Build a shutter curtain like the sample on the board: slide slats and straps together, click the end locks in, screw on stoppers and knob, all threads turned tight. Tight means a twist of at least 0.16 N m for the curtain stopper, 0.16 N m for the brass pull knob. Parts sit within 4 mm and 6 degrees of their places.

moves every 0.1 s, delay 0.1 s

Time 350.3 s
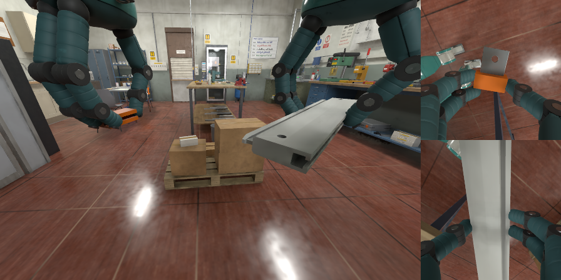C524 R534514295499600500431499572042t500470645i512529646m488529646e605468280 L471515296499600500528500596032t500526645i512474646m488480646e400468282 E500524

B561500499
B556500499
B550500500
B543500500
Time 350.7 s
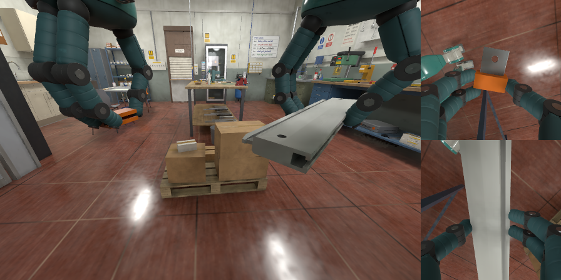C524 R534514295499600500431499572042t500470645i512529646m488529646e605468276 L471515296499600500528500596032t500526645i512474646m488480646e400468278 E500524

B534500500
B524500500
B515500500
R500499497
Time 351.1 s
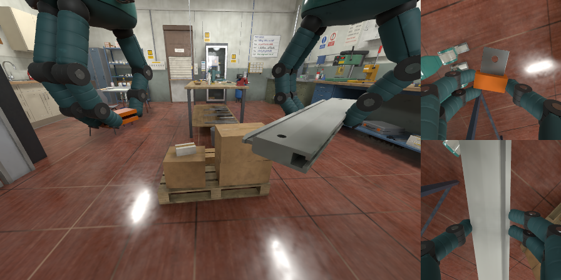C524 R534514295499600500431499572042t500470645i512529646m488529646e605468277 L471515296499600500528500596032t500526645i512474646m488480646e400468279 E500524

B504500497
B509500493
B516500488
B523499484
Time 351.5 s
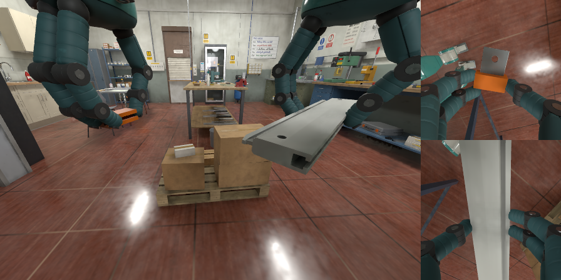C524 R534514295499600501431499572042t500470645i512529646m488529646e606469278 L471514296499600501528500596032t500526645i512474646m488480646e401468281 E500524

B529499479
B535499475
B540498470
B545498467
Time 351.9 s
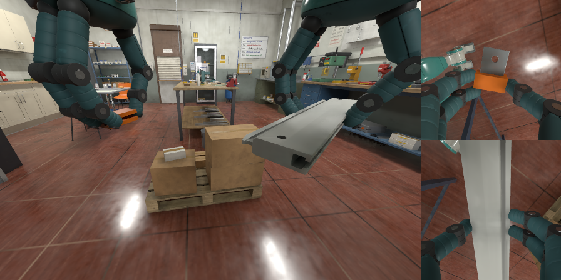C524 R534514295499600501431499572042t500470645i512529646m488529646e606468278 L471515296499600500528500596032t500526645i512474646m488480646e401468283 E500524

B550498463
B555497460
B558496457
B561496455
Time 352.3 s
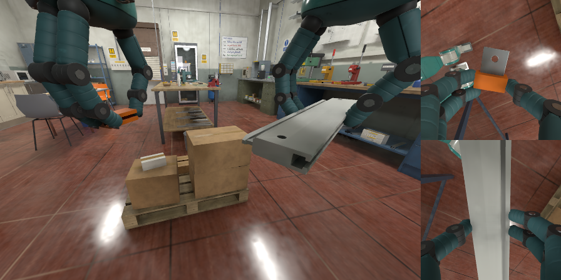C524 R534514295499600501431499572042t500470645i512529646m488529646e607468278 L471515296499600500528500596032t500526645i512474646m488480646e402468284 E500524

B564496452
B567496450
B570496449
B571496448
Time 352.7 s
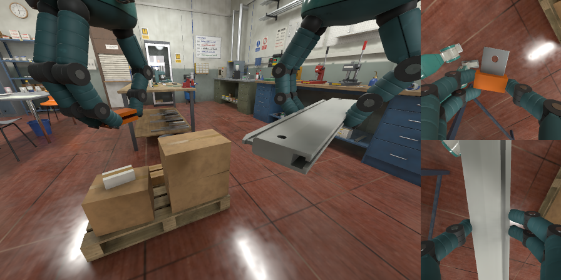C524 R534514295499600501431499572042t500470645i512529646m488529646e607468279 L471515296499600500528500596032t500526645i512474646m488480646e402468285 E500524

B571495447
B571495447
B571495447
B571496447
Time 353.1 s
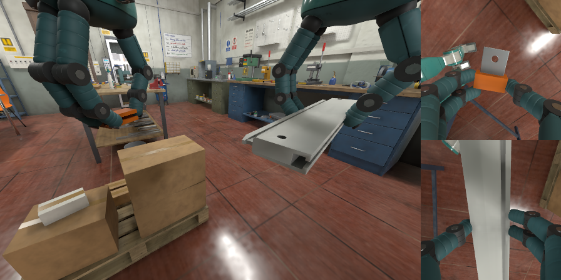C524 R534514295499600500431499572042t500470645i512529646m488529646e607468279 L471515296499600500528500596032t500526645i512474646m488480646e402468285 E500524

B570496449
B568496450
B565496452
B561496454
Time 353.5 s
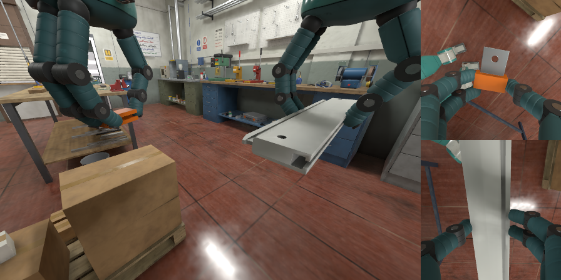C524 R534514295499600500431499572042t500470645i512529646m488529646e605468276 L471515296499600500528500596032t500526645i512474646m488480646e400468278 E500524

B558496457
B554497460
B550498463
B545498467
